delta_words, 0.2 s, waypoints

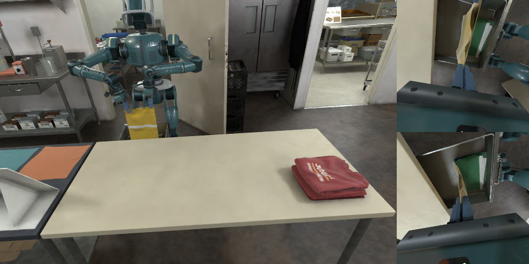R -456 596 1224, 26 97 -1, -3 2 100, 3. L -315 571 1226, -8 100 -1, -3 0 100, 3. Base. Camera 1524, -3 53 85, 100 5 0

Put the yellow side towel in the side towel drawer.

R left 1 down 16 away 36 tipaway 0 close 3 L down 12 away 35 tipaway 0 close 1 B500500500
